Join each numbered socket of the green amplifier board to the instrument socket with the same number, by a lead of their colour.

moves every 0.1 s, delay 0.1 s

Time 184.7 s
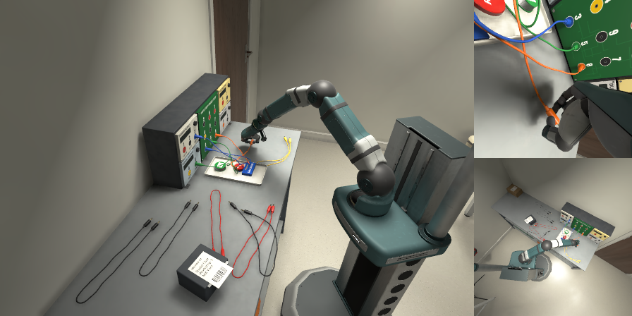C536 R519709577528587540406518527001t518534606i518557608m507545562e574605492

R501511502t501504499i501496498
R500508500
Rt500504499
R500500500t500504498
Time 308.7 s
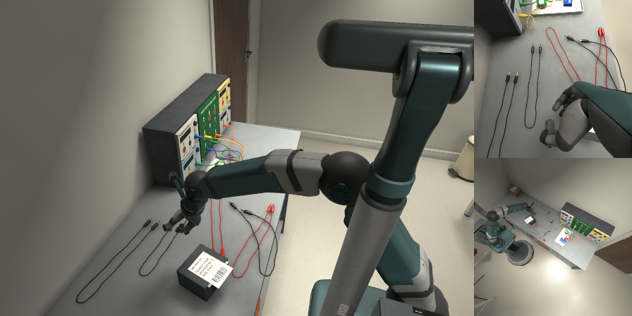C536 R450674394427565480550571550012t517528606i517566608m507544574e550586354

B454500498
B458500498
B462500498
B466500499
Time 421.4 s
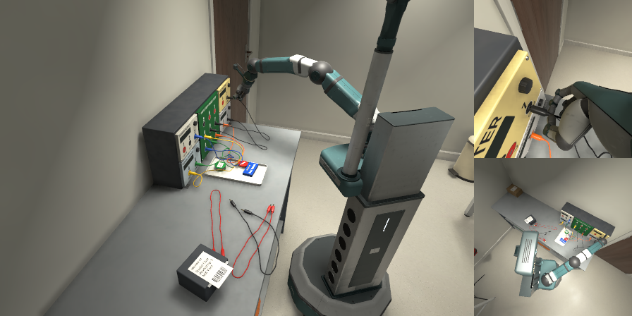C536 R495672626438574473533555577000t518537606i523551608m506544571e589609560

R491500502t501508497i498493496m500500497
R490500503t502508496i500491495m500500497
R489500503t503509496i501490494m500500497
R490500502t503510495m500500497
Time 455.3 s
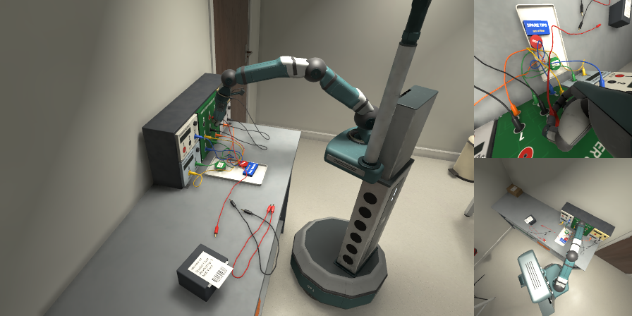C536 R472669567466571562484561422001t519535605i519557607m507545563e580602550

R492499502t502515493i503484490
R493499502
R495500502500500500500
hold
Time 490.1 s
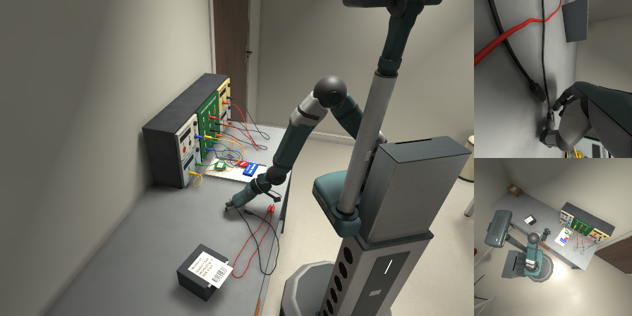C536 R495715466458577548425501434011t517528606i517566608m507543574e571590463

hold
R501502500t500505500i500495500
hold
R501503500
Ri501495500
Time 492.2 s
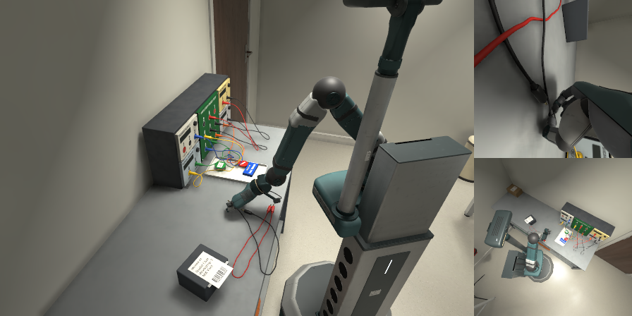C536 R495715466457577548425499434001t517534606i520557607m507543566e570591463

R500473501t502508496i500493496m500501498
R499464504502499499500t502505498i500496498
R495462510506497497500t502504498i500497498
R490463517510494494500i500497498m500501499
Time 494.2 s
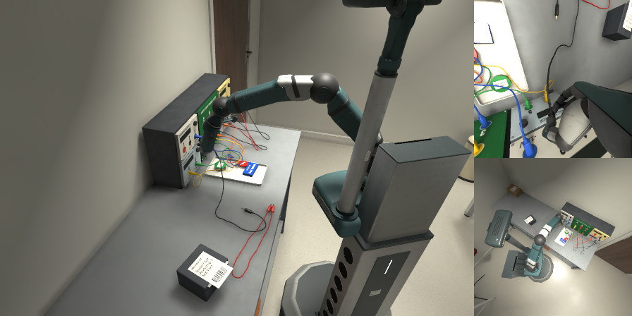C536 R461670510453559566488569429002t518534607i519557608m507545562e569593476

R500500500
hold
hold
hold
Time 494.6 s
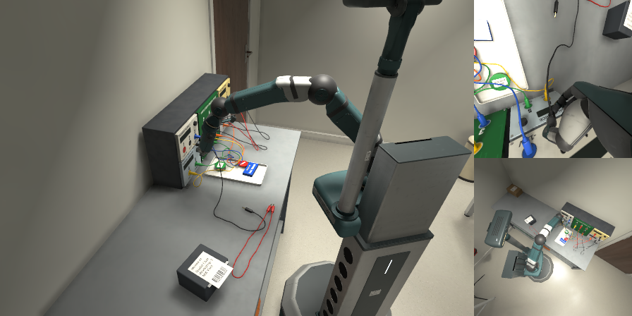C536 R460670510453559566487569429002t517534607i518558608m507545562e568594476

hold
hold
hold
hold
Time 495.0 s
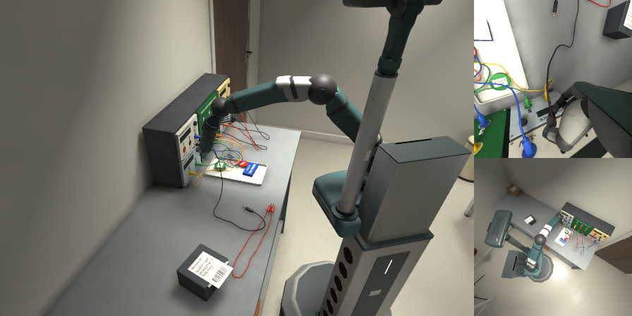C536 R460670510453559566487569429002t517534607i518558608m507545562e568594476

hold
hold
R499499501500501502500
R497499502500502503500
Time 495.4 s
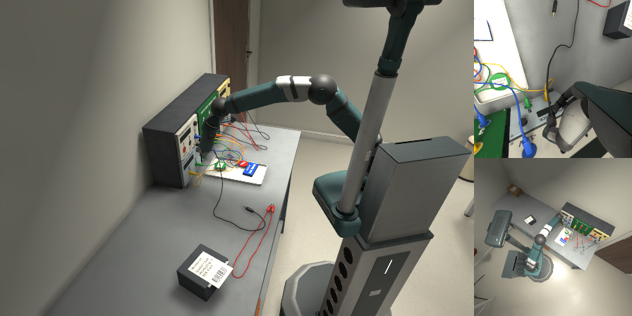C536 R460670510453559566487569429002t517534607i518558608m507545562e568594476

R495499502
R493499502500500501500
R493500502
R494500502
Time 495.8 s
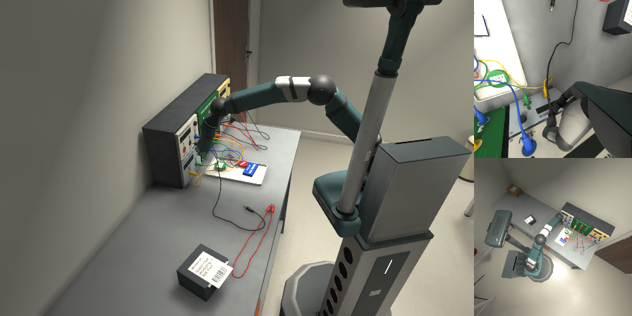C536 R458670511453558567484569429002t517534607i518558608m507545562e568595477

hold
R499499501
hold
hold
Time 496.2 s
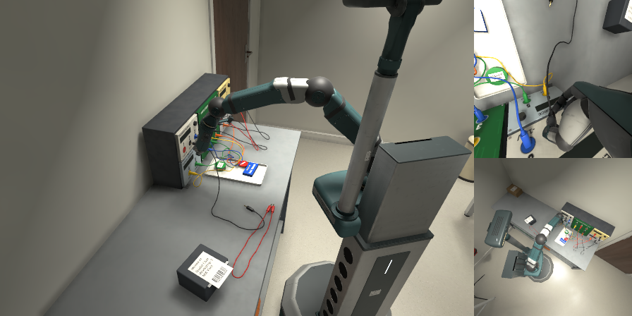C536 R456670511452557567484569429002t517534607i518558608m507545562e566596477

hold
R500500500
hold
hold
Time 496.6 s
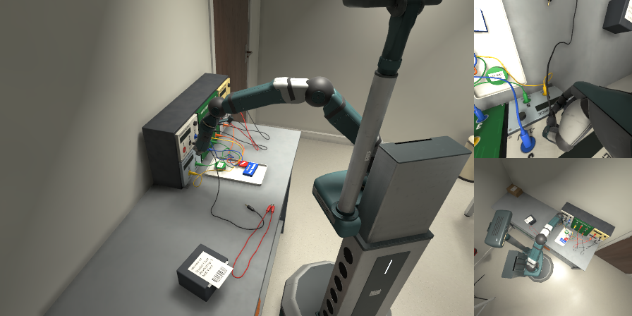C536 R456670511452557567484569429002t517534607i518558608m507545562e566596477

R497500501
R494500502t501507496i501493496
R492500502t501509496i502492496
R492500503t501511495i502490495
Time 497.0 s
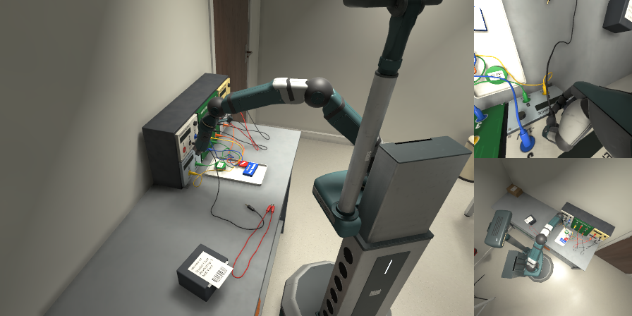C536 R456670511453557567484569429002t518534606i518558608m507545562e565597477

R495500502t501513494i502488494
Rt501514492i502487492
Rt501515492i503485491
Rt501517490i504484489
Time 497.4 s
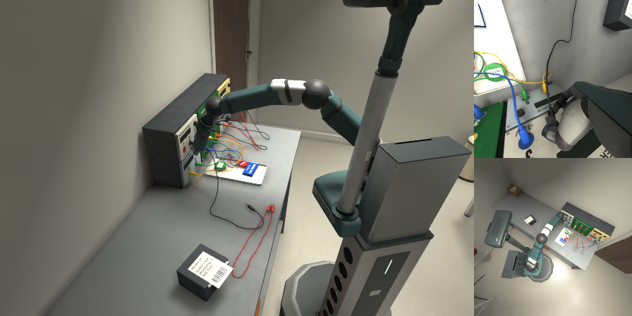C536 R454670512452557567484569429002t518535606i518558608m507545562e564598478

hold
hold
hold
Rt500516491i503485490
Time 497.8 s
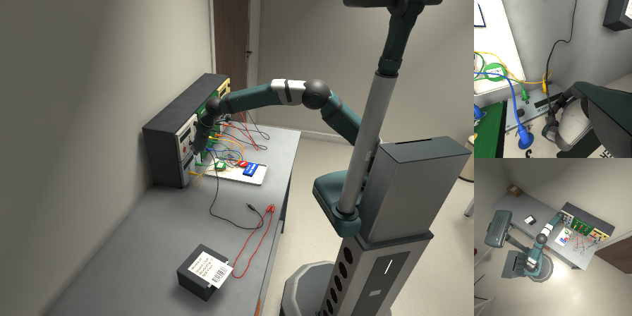C536 R454670512452557567484569429002t519535606i518558608m507545562e564598478

Rt500512494i502488493
Rt500504498i501496498
Rt500499500i500501500
Rt500497500i500503500
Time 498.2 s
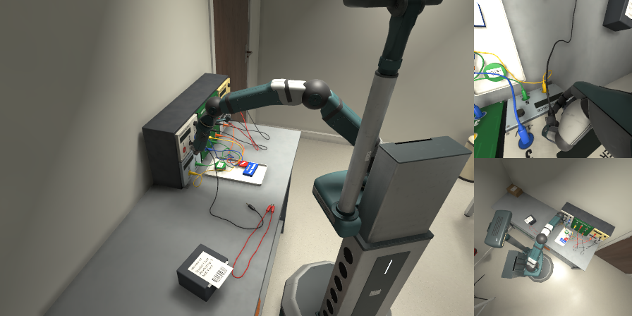C536 R454670512452557567484569429002t518534606i518558608m507545562e564598478

Rt500494500i499505500
hold
Rt499498500i499504500m500499502
Rm500499507
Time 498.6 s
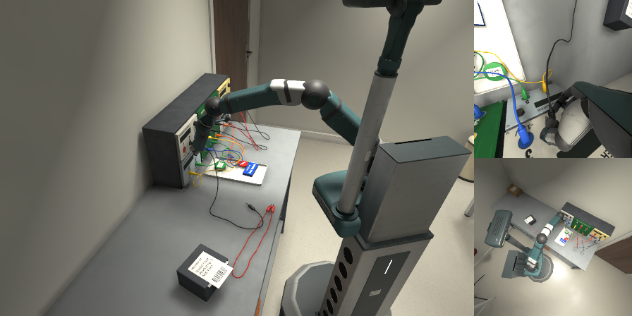C536 R453670512452557567484569429009t519529606i518562608m507545562e564599478

R501500500m500499508
R503500499m500499507
R506500499m500500505
R509501498m500500504
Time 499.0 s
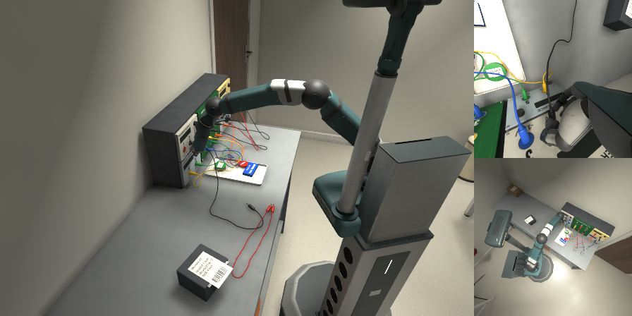C536 R454670512452557567484569429009t518530606i518564608m507544570e564598478

R510501498500501500500
R508500498
R506500498
R503500499500500500500
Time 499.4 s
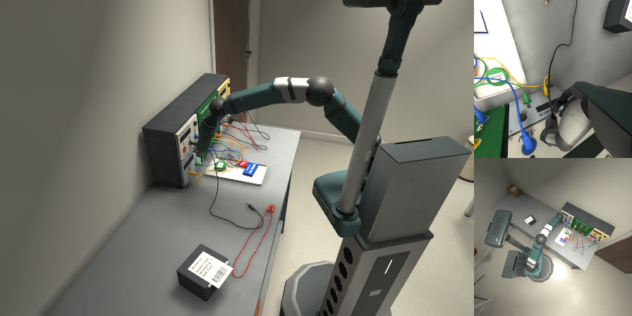C536 R457670511453557567483569429009t518530606i518564608m507543574e567595477

hold
hold
Rt500505500i501495500
hold
Ri501495500
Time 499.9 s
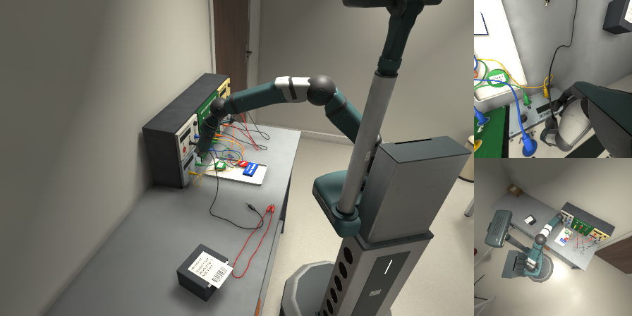C536 R458670511453557567483569429008t518530606i518564608m507543574e568595477

Ri500495500
Rt500501500i500495500
Rt500501500i501495500
Rt500502500i501495500
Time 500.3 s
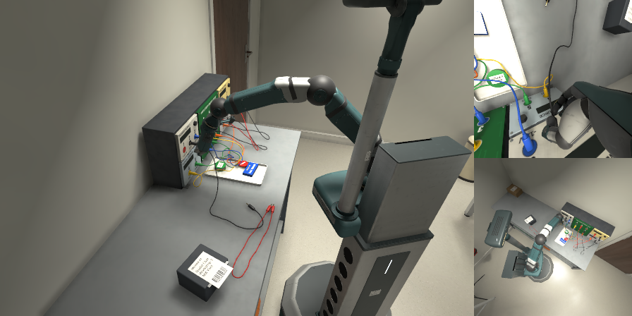C536 R458670511453557567483569429000t518535606i518557608m507544574e568595477

Rt500503500i501495500
Rt500503500i500499500
Rt500502498i500497498
Rt501507496i501492495m500500497
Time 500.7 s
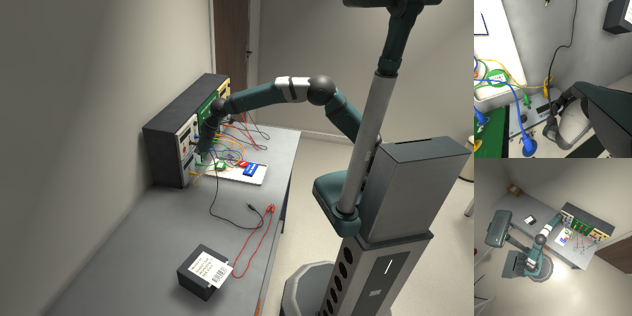C536 R458670511453557567483569429000t518536607i519553609m507544574e568595477

Rt501511494i502488493
Rt501511494i502489493m500500497
Rt501511494m500500497
R498500501t501511494i502489493m500500497
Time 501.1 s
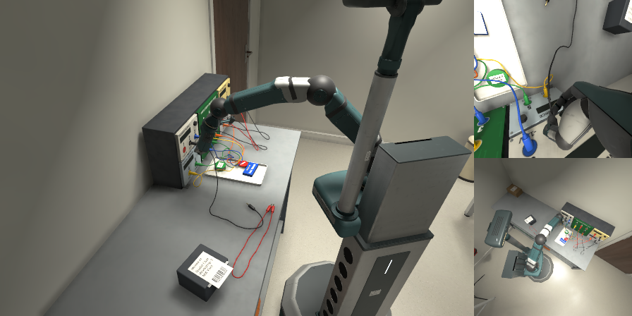C536 R458670511453557567483569429000t518537606i520551607m507544571e568595477

R495500501m500500497
R493499502m500500497
R491500503
R489500504i502490494m500500497
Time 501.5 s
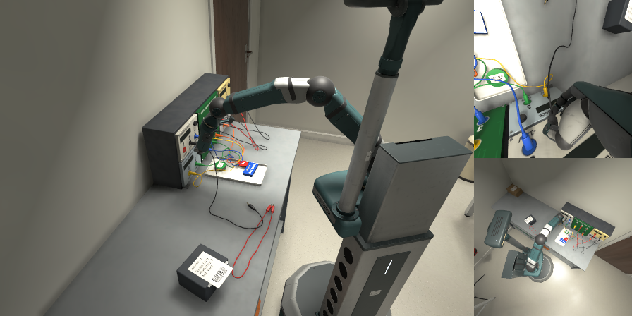C536 R457670511453558567484569429000t518537605i519551607m507544568e567596477

R488500503
Ri502490495m500500497
R491499502
hold
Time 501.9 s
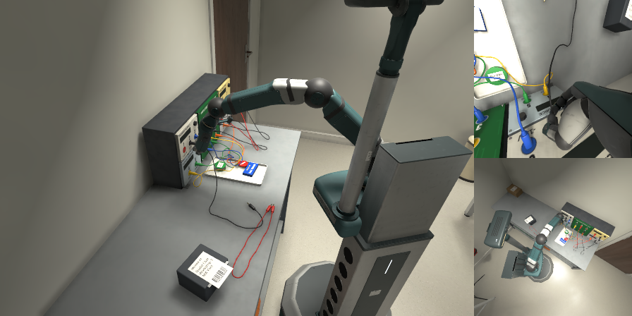C536 R456671512453558567484569429000t519538604i520551606m507544565e565597477

Rm500501499
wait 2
R493499501
R495499501t499506498i501496498m500500502
R497500500t498498501i499506500m499499507
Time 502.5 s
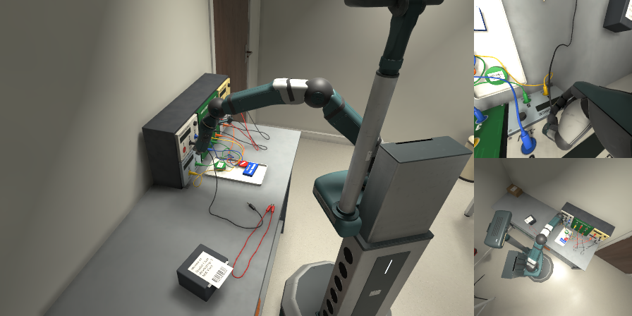C536 R456671512453557567483569429000t519537605i519551606m507545563e565597477

R499500500t498493502i498513501
R501500500t498492503i498513501m500498508
R505498499t498491503m500500505
R510492495t498493502i499503501m500500504
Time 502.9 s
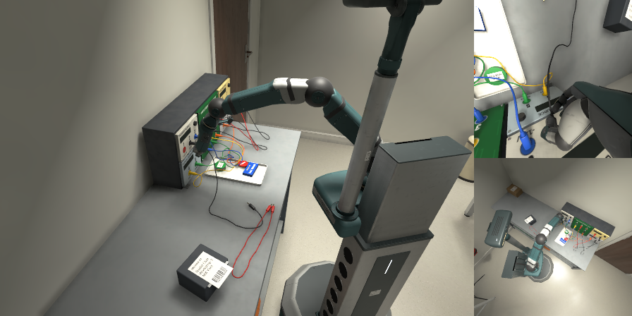C536 R456671511452557567483569429007t518531606i518563607m506543571e566596477

R516485491500499499500t500498499
R523479488t500501499
R530478486500497498500t500502499i500499500
R538484478502491492500
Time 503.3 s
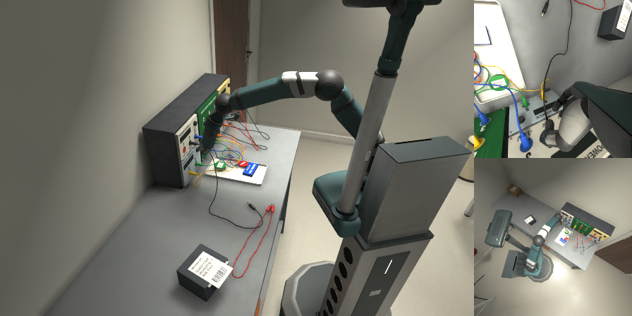C536 R464663507452558566485569429011t517528607i517565608m506543574e573590475

R542493469503484485500t500501500
R541503464503480479500
R539511463502478476500
R534520465501477474500
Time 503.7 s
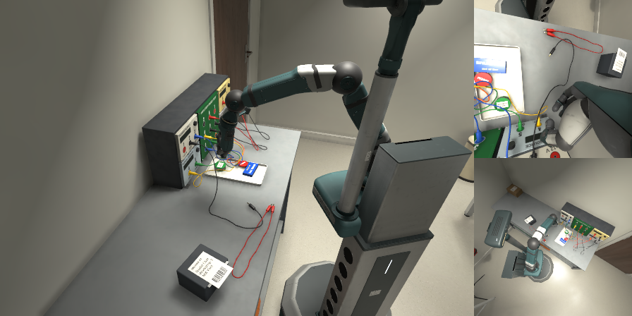C536 R482662493451567556519571432010t517529607i517565608m506543574e583582470

R530528467499478473500
R525534469498479472500
R522538471497481472500
R519537474497483473500
